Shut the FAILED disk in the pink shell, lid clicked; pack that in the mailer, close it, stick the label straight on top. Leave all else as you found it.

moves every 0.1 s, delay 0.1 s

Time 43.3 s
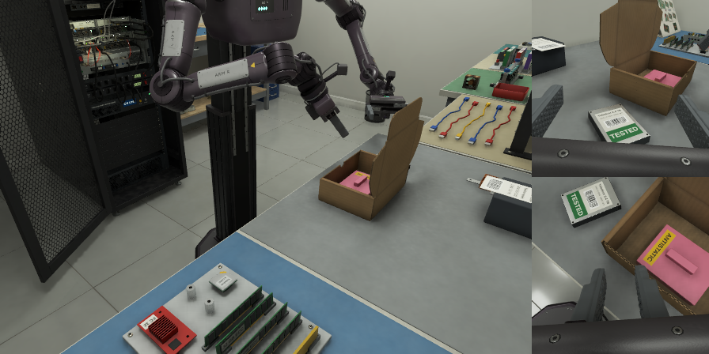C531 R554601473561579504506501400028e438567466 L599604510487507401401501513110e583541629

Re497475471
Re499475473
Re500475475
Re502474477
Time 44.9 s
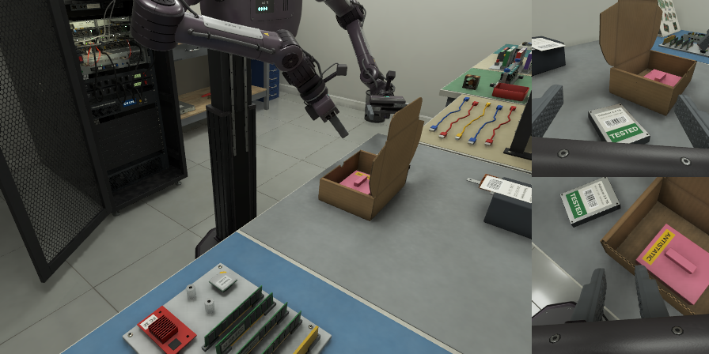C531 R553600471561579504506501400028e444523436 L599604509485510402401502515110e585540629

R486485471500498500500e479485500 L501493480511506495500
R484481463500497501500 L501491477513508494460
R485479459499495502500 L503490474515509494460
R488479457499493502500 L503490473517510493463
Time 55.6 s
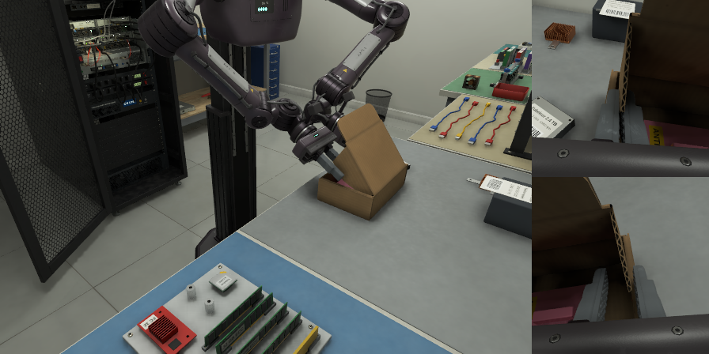C531 R548611432565549442431505427024e450528437 L580612467575532442440496420002e593537535

R489492510e486505502
R482487516501501500500e478505503
R479483520503501500500e471507505
R478480520507504499500e466504506
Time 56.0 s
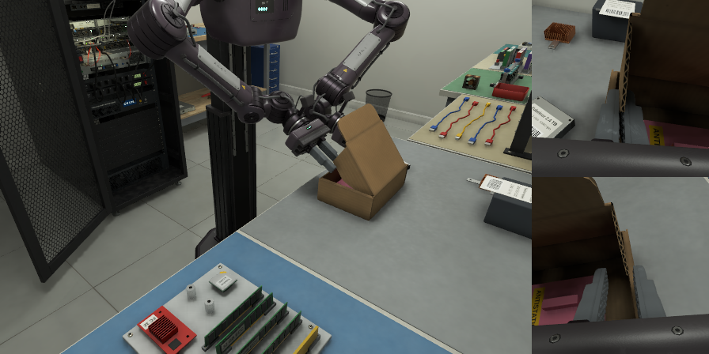C531 R540605439564551443430507429024e441530439 L580612467575531442440496420002e593536535

R481479518511507498500
R486480515515508498500
R491481512517508498500
R493481511516509498500e477493506
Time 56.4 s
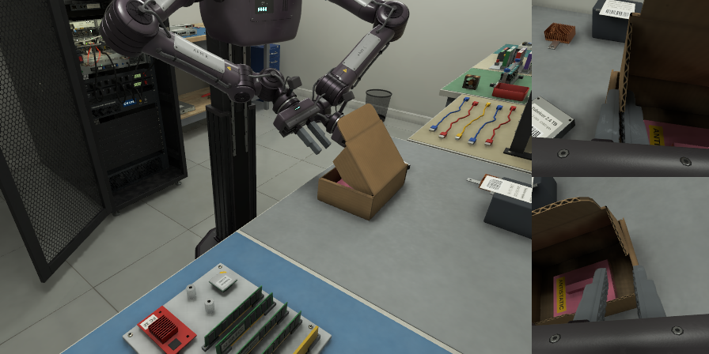C531 R534596445559562448423525442024e427528441 L580612467575532442440496420002e593537535

R495482510515508499500e486498505
R498483509514507499500
R497485509513507499500
R499484509514507499500
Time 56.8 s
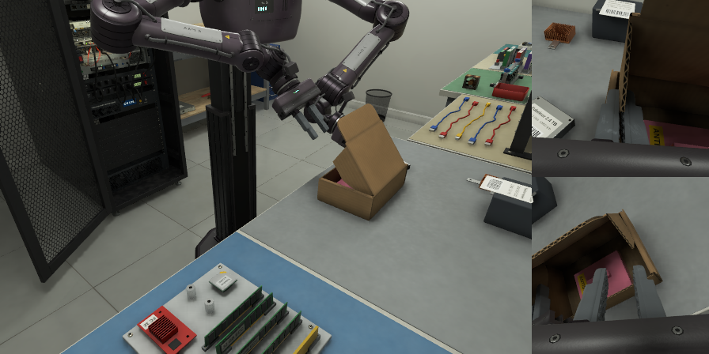C531 R533588449556570455418538457024e423528443 L580612466575532442440496420002e593536535

R503481509516509499500e525503491 L500499501
R505478508517510499500e531496489
R510476507519511499500e532491488
R517475508523513499500e533484487
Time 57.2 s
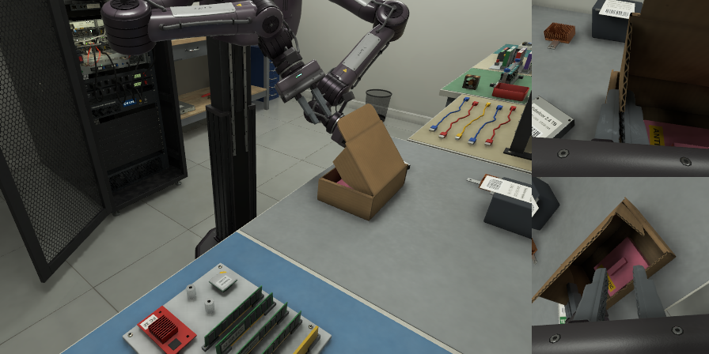C531 R537579452552579468415549482024e433527439 L580612466575532442440496420002e593537535

R525475507525514498540e532475488
R530478503525514498540e527476491
R533484500525514498540e524488495
R536491497525513497540
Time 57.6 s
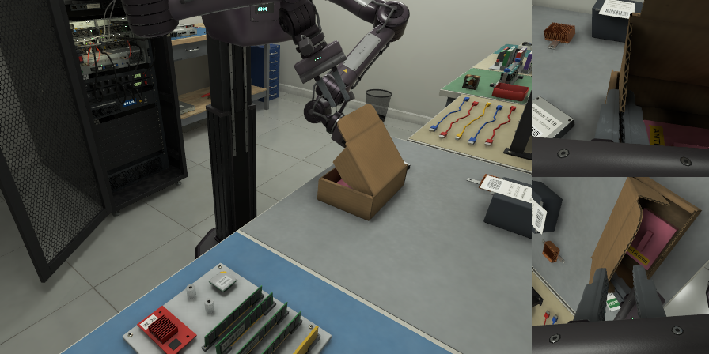C531 R550571452550586489417551520046e446519435 L580612466575532442440496420002e593537535

R536499494525513497539
R533508491524513497500
R527513492522512497500
R519514496518510498500
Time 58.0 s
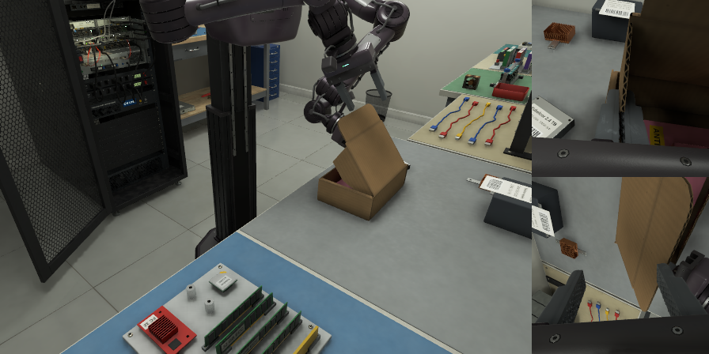C531 R564574448554584510425542552077e453523436 L580612466575532442440496420002e593536535

R509514503513507500500
R501513509509504502500
R497512511507502505500
R495516511508501508500
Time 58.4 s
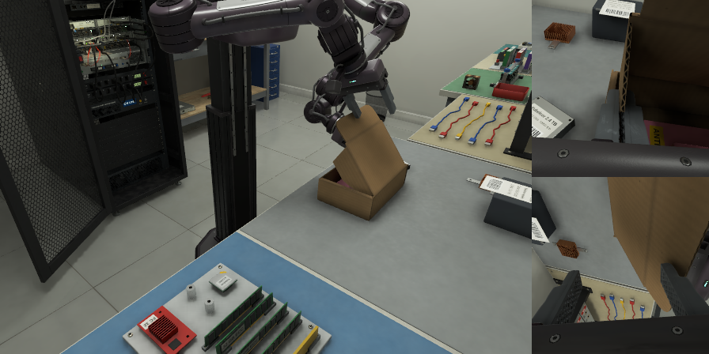C531 R565579450551584518427531561077e456527437 L580612467575531442440496420002e593537535

R494519510509500510500
R494522509509500511500e521498502
R495523508509500511500e523495502
R496523506509500511500e524494503
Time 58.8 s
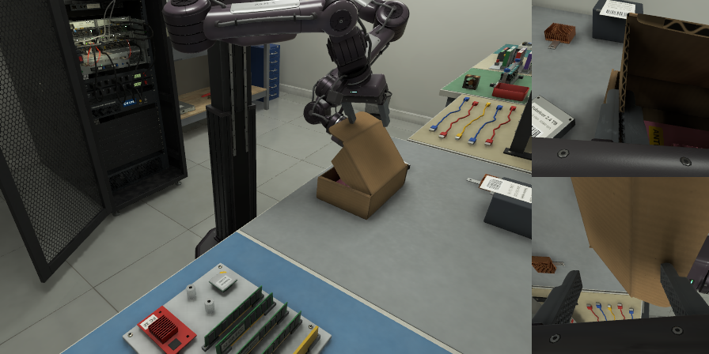C531 R563587452538588530424511564077e463526438 L580612467575530441440495421003e593536534

R497523504508500511500e527492504
R498523503507500510500e529491505
R500523502506500509500e528493508
R501522500505500506500e527494507
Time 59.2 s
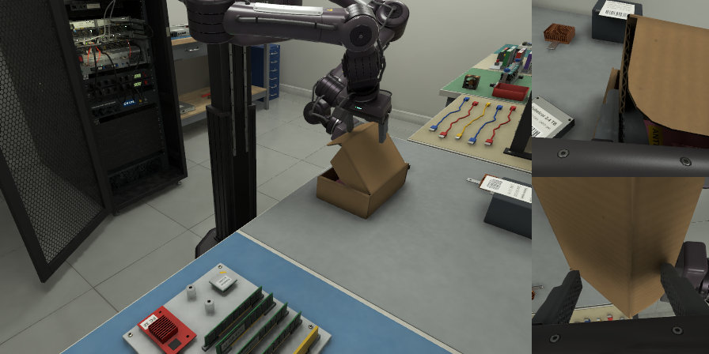C531 R563596453524588541424491564078e475522440 L580612467575530441439496421002e593536534

R502519497502500504500e521497508
R502515496500500502500e518498506
R502512497e512499505
R502509498
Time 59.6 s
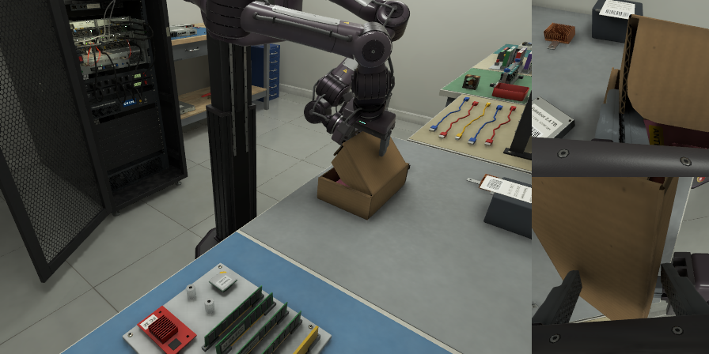C531 R565603452520587545425485564078e481521442 L580612467575531441440496420002e593536535

R501506499
R499503500499499499497
R498502500499499500496
R498502500499500500509
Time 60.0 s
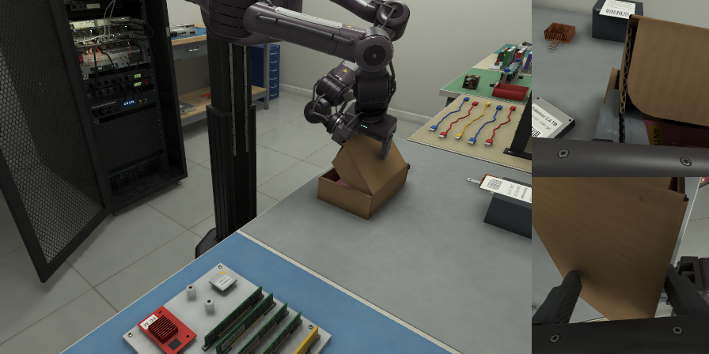C531 R565603451521587544424486563078e482521443 L580612467575531442440496420002e593536535

hold
hold
hold
hold
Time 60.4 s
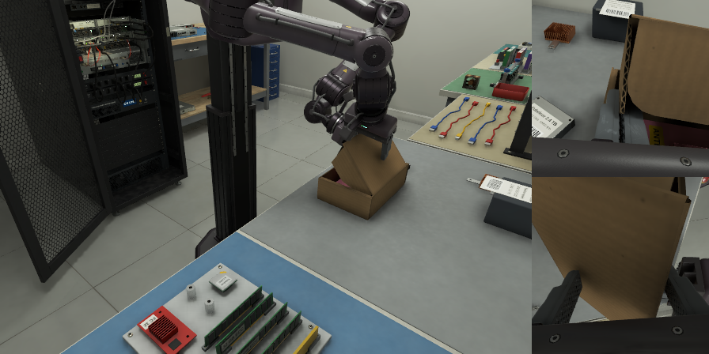C531 R565603451521587544424486564077e482521443 L580612467575531442440496420002e593536535

hold
L499499501500500499522
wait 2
L499498500
hold
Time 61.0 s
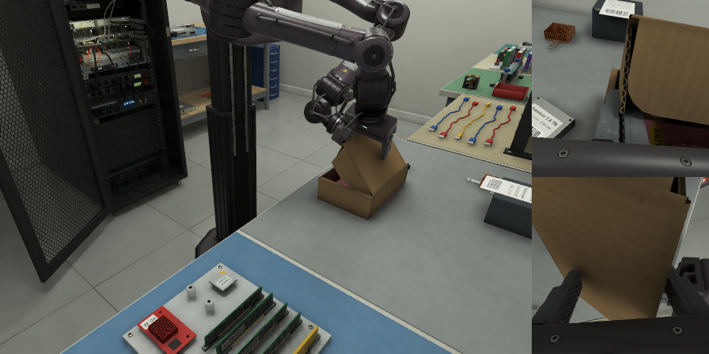C531 R565604451521587544424486564077e482521443 L580612466575531441439496421021e593536535

hold
hold
hold
hold
Le503494499
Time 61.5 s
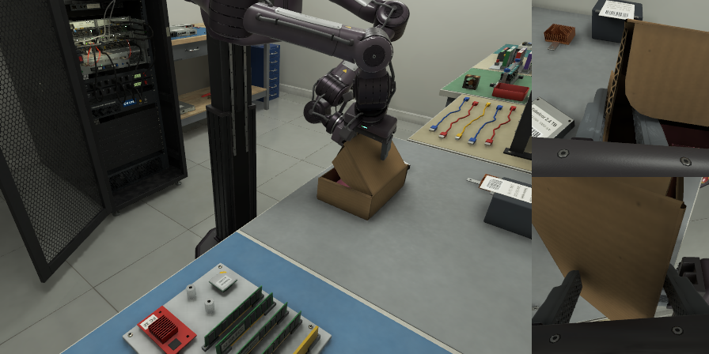C531 R565604451521587544424486564077e482521443 L580612466575531442440496420024e593536535

hold
Le502493498
hold
hold
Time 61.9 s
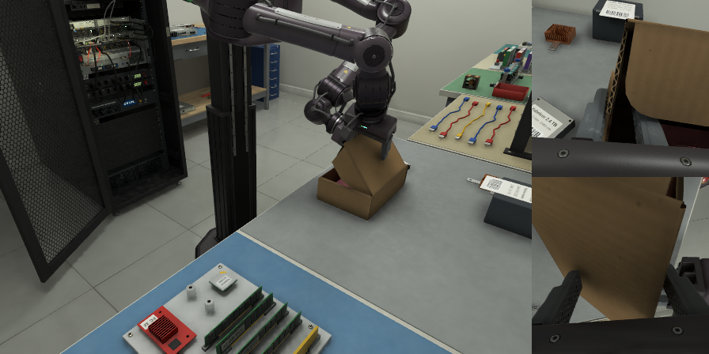C531 R565604451521587544424486564077e482521442 L580612466575531442440496420024e594534534

Le499496497
hold
L500499501e498497496
L499499502e497498495
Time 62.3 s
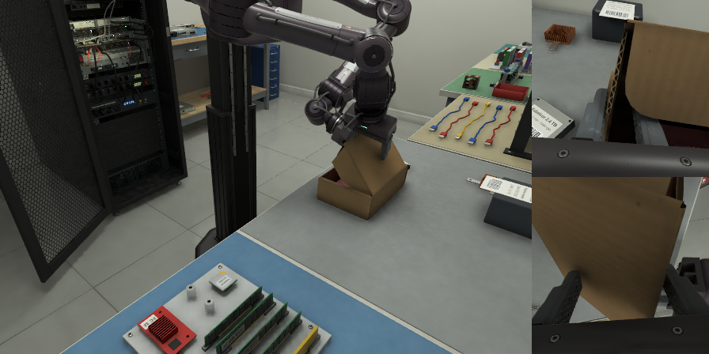C531 R565604451521587544424486564077e482521443 L580612467575531442440497420024e593532533

L494497506
L486494510
L479491517499499500500
L476489523
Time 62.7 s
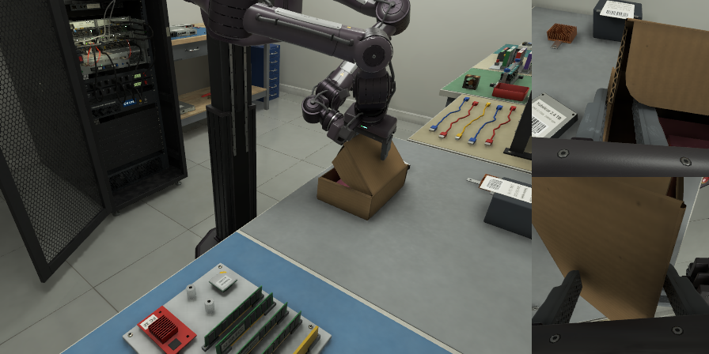C531 R565604451521587544424486564077e482521442 L574610471575531442440496420024e592531531

L484490528e504499504
L496491530499499501500e511498512
R497501501499500500500 L513489527497498503500
R497503502498500499500 L528486522495496506512e519473512
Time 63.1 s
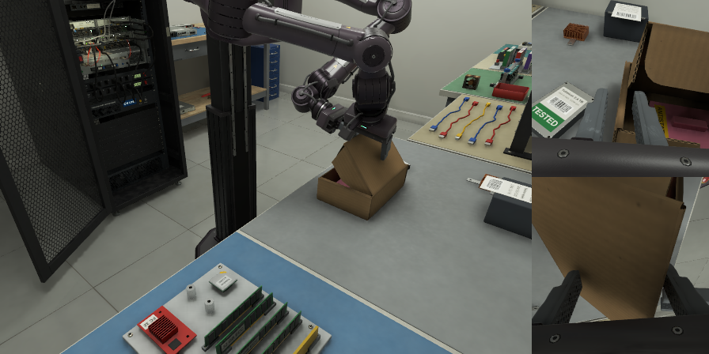C531 R565604451522587543424487564077e482521442 L574604484575532442442492419024e596528534

R495505503497500497500 L539483513491494510500
R494507504497500496500 L543480504488492513500
R494508505496500496500 L545479496486490515500e528477542
R493510505495500496500 L546480490484490516500e525486551
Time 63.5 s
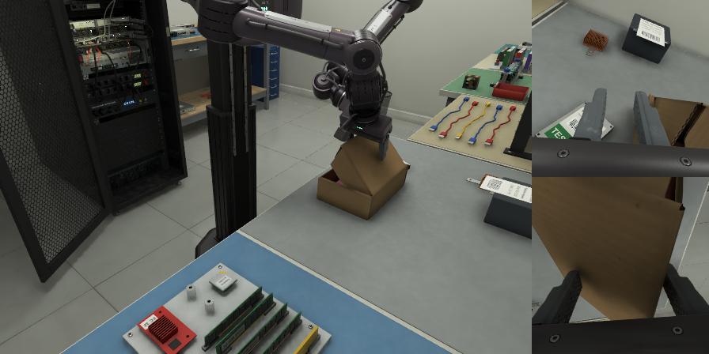C531 R564606452527588539424495565078e475523440 L591597485575536445454469417036e607515545

R493511505495499495500 L546483484484490516500e520497552
R493511505495499494500 L544487478485489517500e513513550
R494512505495500494500 L541492471484490517500e505531543
R494512504495500495500 L538497466484490517500e498540531
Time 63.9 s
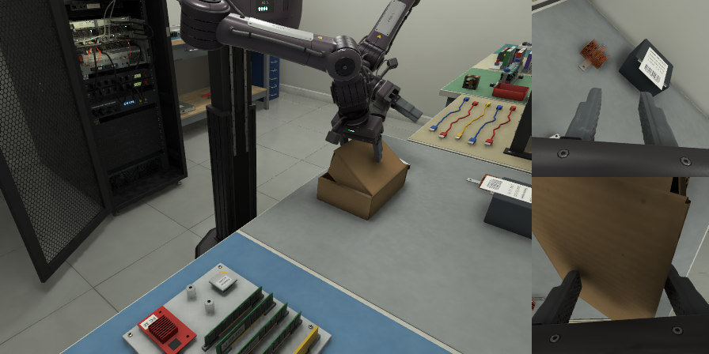C531 R562610454537588530424510564078e466527438 L613592473573544448483438424036e613519567

R494511504497500497500 L533503462484490516500e491544514
R494510504499500499500 L529510458484489517500e485545498
R494509504 L521517455483490517500e482540483
R493508504502499503500 L515520454483490518500e480534473
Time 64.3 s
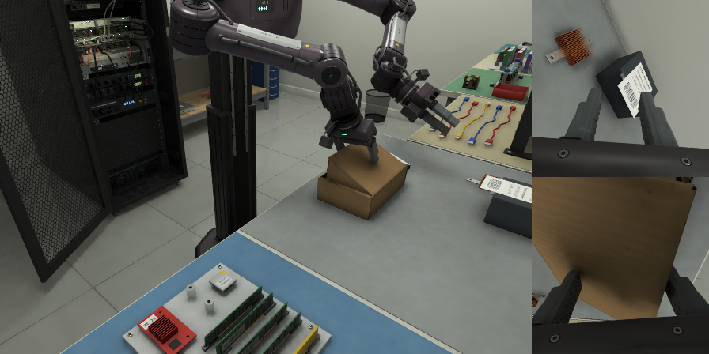C531 R561612455540587528425514564078e462529438 L625597454570549448513420441036e607537568

R493508505504499505500 L508523455484490517500e477530467
R493508505505500506512 L503524457485490516500
R494508505505500507500 L499521465487492514500
R494509505504499507500 L497516475490495510500
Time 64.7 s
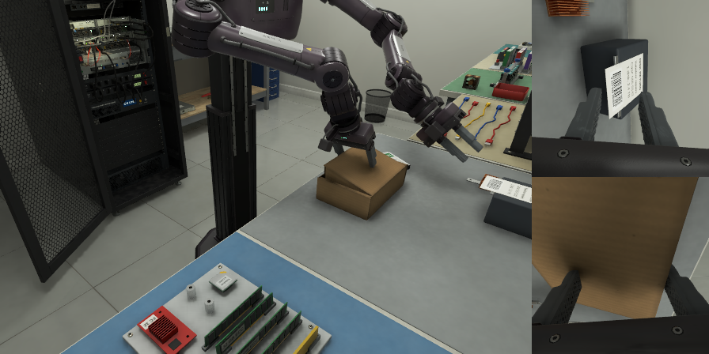C531 R560615456534588533424506564089e464529439 L628606438565554447538416462036e598548555

R495509504503499505500 L496510486495497505500
R497506502503500504500 L496503495498499502500
R497506503
R497506503 L498499501500501500500
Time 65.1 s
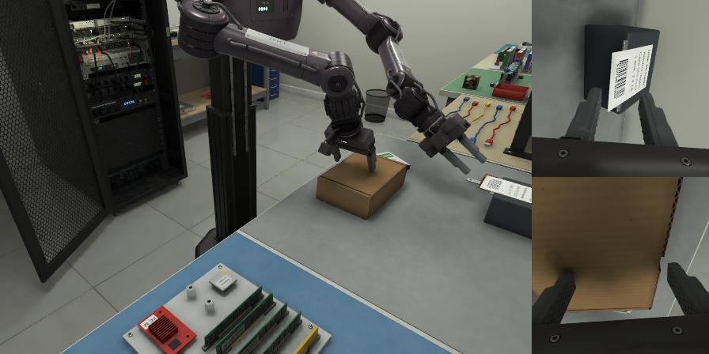C531 R559616456532588535424502565090e467530440 L628608435565554446542416465036e595550552

R497506502
R497506502
hold
hold
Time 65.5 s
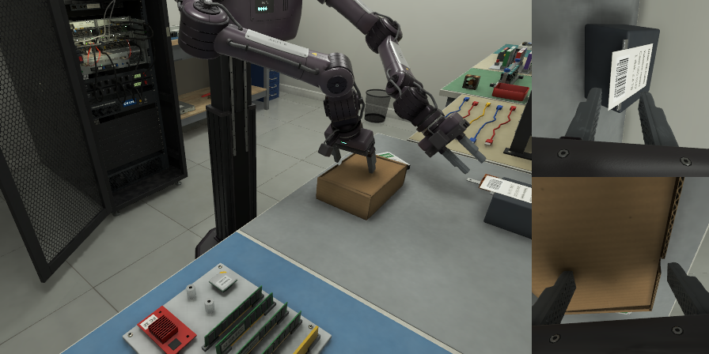C531 R559617456532588535424503565090e467530440 L627607435564554446541416465036e595550552

L500500500
hold
L500500500
L501500500
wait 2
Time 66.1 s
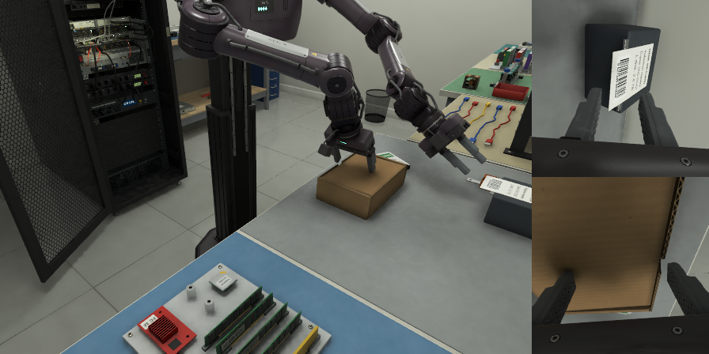C531 R559617456533588535424503565090e467530440 L628608435564554446541416465036e595550551

hold
R497501501 L502502498
R497497499502500502460 L504506496
R498492492504500500460 L506507495
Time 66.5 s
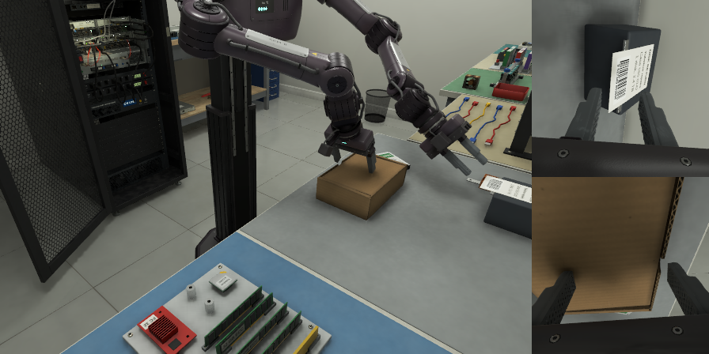C531 R559616456532588536424501565090e467530440 L629609434564554446542416465036e594550550

R499487484506500497460 L506506494
R499487475508501493500 L506505493
R499490469510501491460 L506505493
R500493467510501491460 L507503494
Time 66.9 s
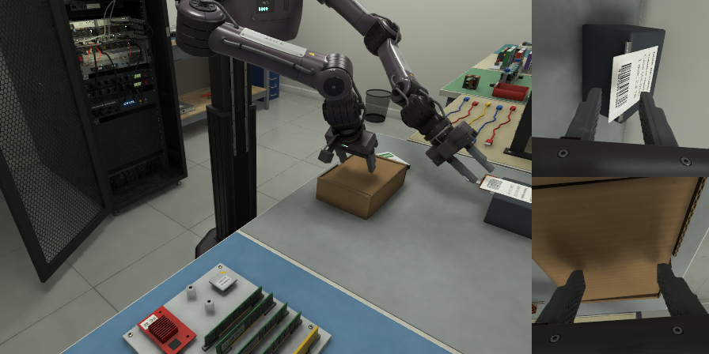C531 R559612443541578547424500566049e465529439 L633613430564554446541416465036e591550546

R501494469510501491460 L507502495
R501495475508501493470 L507501497
R500496483506501495500 L505500498
R500497493
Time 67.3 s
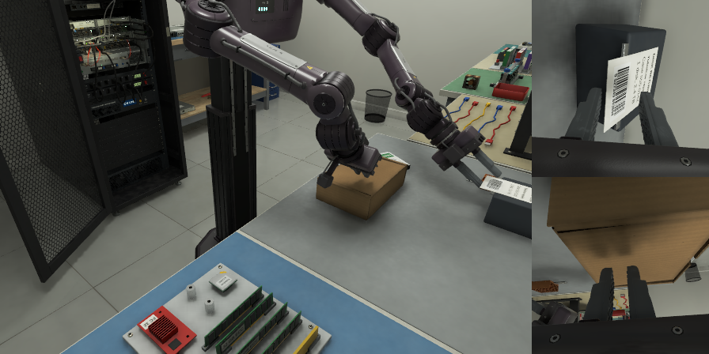C531 R560610433548568555425500567012e471529440 L635614428564555446542416465036e590550542

hold
R498499502
L499498501500500500464
hold
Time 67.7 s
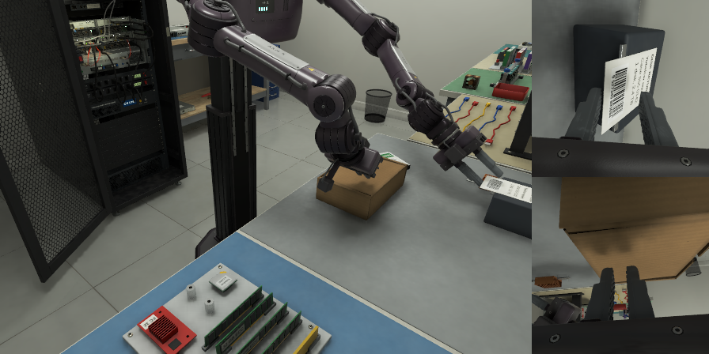C531 R560610432548568555425500566012e471529441 L635613428564555446542416465036e590550542

L500499501
hold
hold
hold
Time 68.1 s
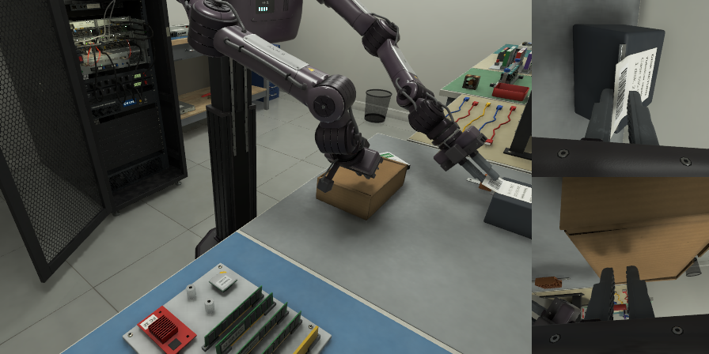C531 R560610432548568555425500567012e472529441 L636612427564554445541416465000e590549542

hold
hold
hold
hold
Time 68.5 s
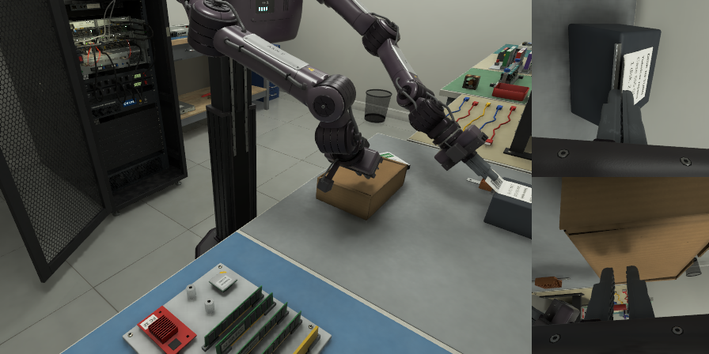C531 R560610432548568555425500567012e472529441 L636612427564553445541415465000e590549542

hold
hold
R500497503
hold
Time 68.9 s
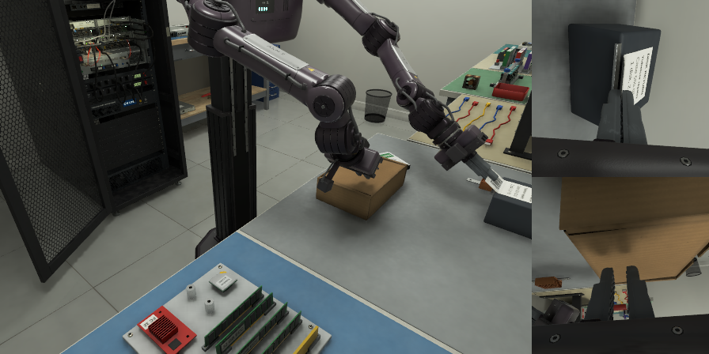C531 R560610433548568555425500567012e471529441 L636612427565553445541415465000e590549542

R499498502
hold
hold
L496500505
L493497507
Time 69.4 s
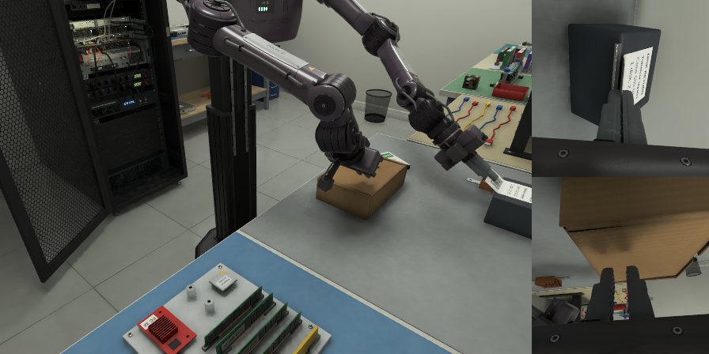C531 R560610432548568555425500567012e471529441 L636612428564554445541416465000e590549542

L489492510
L486487513
L486482514
L483482514
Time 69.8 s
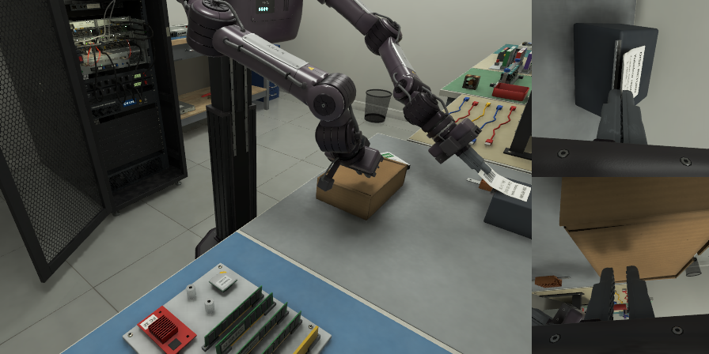C531 R559609433548568555425500567012e471529440 L630606433564554446541416465000e594549549

L481480516
L479477518
L476476520
L474476521
